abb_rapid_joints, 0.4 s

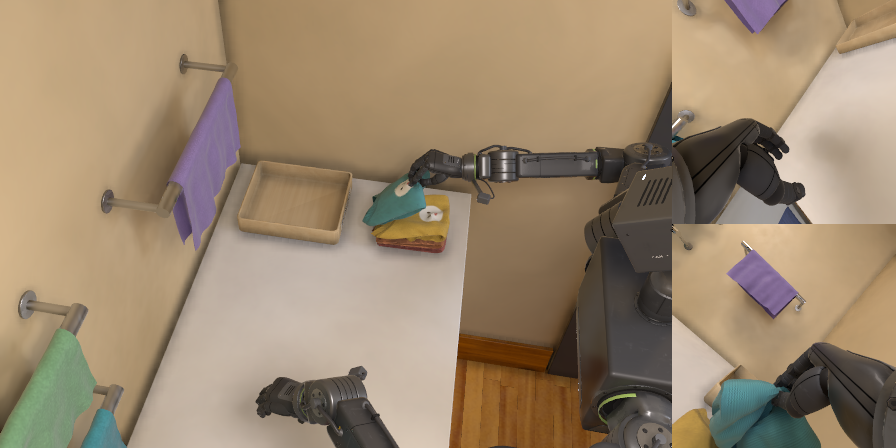R joints 123 118 -134 120 26 -8 45, 459 -455 975, 68 3 -73, 73 4 68, 0, tips 11 30 104, 18 40 105, 2 40 106, -11 38 102, -23 40 91. L joints 98 46 -101 99 69 -49 40, 602 151 982, 7 -2 -100, -92 38 -7, 41, tips 13 -13 105, 18 -66 105, 3 -66 105, -11 -66 102, -23 -68 92. Torso joints 696. Base. Camera 410 707 2121, 13 -65 -75, -98 -19 0
T_ROB_R: MoveAbsJ [123.0,117.8,-133.8,119.8,25.7,-7.9,45.3], vmax, fine, tool0;
T_ROB_R: g_MoveTo 0.0;
T_ROB_R: Set_thumb [10.9,30.3,104.0];
T_ROB_R: Set_index [18.2,40.2,104.9];
T_ROB_R: Set_middle [1.9,40.3,106.0];
T_ROB_R: Set_ring [-10.8,38.0,102.3];
T_ROB_R: Set_little [-23.2,39.8,91.3];
T_ROB_L: MoveAbsJ [98.0,46.3,-101.4,98.7,69.3,-49.3,39.9], vmax, fine, tool0;
T_ROB_L: g_MoveTo 40.6;
T_ROB_L: Set_thumb [12.8,-12.7,104.8];
T_ROB_L: Set_index [17.6,-66.0,105.2];
T_ROB_L: Set_middle [3.5,-65.7,105.4];
T_ROB_L: Set_ring [-10.7,-66.2,102.1];
T_ROB_L: Set_little [-23.5,-67.9,91.8];
Set_torso [695.8];
Set_base [0.0,0.0,0.0];

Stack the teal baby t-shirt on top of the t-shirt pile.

T_ROB_R: MoveAbsJ [121.1,124.5,-135.8,120.9,22.8,-3.1,42.9], vmax, fine, tool0;
T_ROB_R: Set_thumb [17.5,62.2,86.9];
T_ROB_R: Set_index [14.8,21.1,94.5];
T_ROB_R: Set_middle [4.5,29.1,99.3];
T_ROB_R: Set_ring [-10.5,38.5,101.7];
T_ROB_R: Set_little [-22.8,40.4,92.1];
T_ROB_L: MoveAbsJ [98.0,46.3,-101.4,98.6,69.3,-49.3,39.9], vmax, fine, tool0;
T_ROB_L: g_MoveTo 41.1;
T_ROB_L: Set_thumb [12.9,-12.6,104.7];
T_ROB_L: Set_index [17.2,-65.8,105.7];
T_ROB_L: Set_middle [3.1,-65.4,105.4];
T_ROB_L: Set_ring [-11.0,-65.5,102.7];
T_ROB_L: Set_little [-23.4,-68.1,91.8];
